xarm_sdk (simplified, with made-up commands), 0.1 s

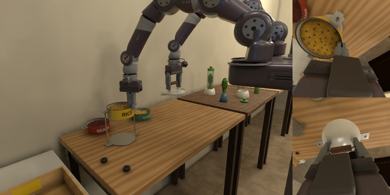R 470 26 231, 1 0 -100, -13 -99 0, 77. L 510 325 185, 1 1 -100, -92 -39 -1, 4. Base. Camera -89 888 444, 65 -72 -26, -75 -66 -3
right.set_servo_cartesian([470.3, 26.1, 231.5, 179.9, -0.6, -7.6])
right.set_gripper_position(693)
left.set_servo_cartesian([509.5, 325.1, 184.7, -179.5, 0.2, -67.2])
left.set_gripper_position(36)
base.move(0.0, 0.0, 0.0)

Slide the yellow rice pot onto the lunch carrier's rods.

right.set_servo_cartesian([470.0, 25.8, 232.2, 179.9, -0.7, -7.6])
right.set_gripper_position(603)
left.set_servo_cartesian([509.9, 325.1, 181.0, -178.9, 0.2, -67.2])
left.set_gripper_position(0)
